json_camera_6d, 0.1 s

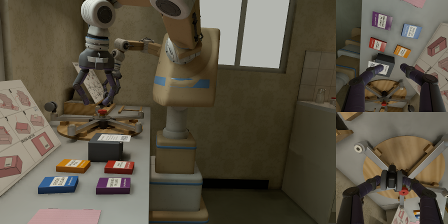R -352 -116 1369, -18 98 -6, 93 15 -33, 43, tips 0 -31 145, 0 28 146. L -210 -34 654, -15 91 38, -91 2 -40, 36, tips 0 26 146, 0 -26 146. Base. Camera 1125, 6 -98 -19
{"right": {"position": [-0.352, -0.116, 1.369], "rotation": [0.315, 0.120, 0.941, 0.932, 0.149, -0.331], "gripper": 0.043, "thumb": [0.000, -0.031, 0.145], "index": [0.000, 0.028, 0.146]}, "left": {"position": [-0.210, -0.034, 0.654], "rotation": [0.377, 0.403, -0.834, -0.914, 0.020, -0.404], "gripper": 0.036, "thumb": [0.000, 0.026, 0.146], "index": [0.000, -0.026, 0.146]}, "base": [0.000, 0.000, 0.000]}

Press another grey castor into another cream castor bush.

{"right": {"position": [-0.319, -0.105, 1.314], "rotation": [0.083, 0.099, 0.992, 0.991, 0.099, -0.092], "gripper": 0.028, "thumb": [0.000, 0.004, 0.131], "index": [0.000, -0.020, 0.120]}, "left": {"position": [-0.210, -0.034, 0.654], "rotation": [0.377, 0.405, -0.833, -0.914, 0.019, -0.404], "gripper": 0.036, "thumb": [0.000, 0.027, 0.146], "index": [0.000, -0.026, 0.146]}, "base": [0.000, 0.000, 0.000]}
